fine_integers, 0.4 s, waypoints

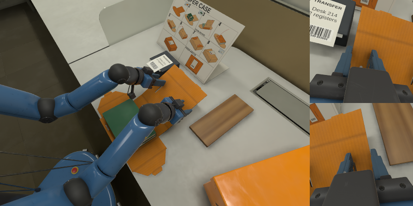R 733 -106 828, 77 8 -63, 0 -99 -12, 41. L 732 77 828, 77 -6 -63, 2 -99 11, 40. Base. Camera 456 -336 1416, 27 46 -85, 83 -55 -3
73348,-10629,82848,-27456,681,-12912,4103,73190,7683,82827,27549,937,13068,4023,0,0,0

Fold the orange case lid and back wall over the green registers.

67096,-10280,89893,-25361,935,-16661,3964,66880,7298,89868,25378,1152,16734,3897,-16,2,-1
